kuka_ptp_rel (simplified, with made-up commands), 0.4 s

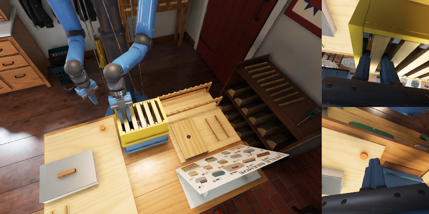R joints 4 -22 124 7 -92 -33, 334 -208 172, 18 10 -98, -50 87 0, 0. L joints -39 17 91 -18 -83 36, 545 -76 249, 51 -2 -86, 3 100 -1, 24. Torso joints 829. Base. Camera 945 -75 921, -51 22 -83, 35 94 4

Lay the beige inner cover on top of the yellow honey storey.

R: PTP_REL {A1 -0.15, A2 0.10, A3 -0.07, A4 -0.06, A5 -0.04, A6 0.15}
R: GRIP(0.2)
L: PTP_REL {A1 2.68, A2 3.76, A3 1.02, A4 1.26, A5 -2.82, A6 2.51}
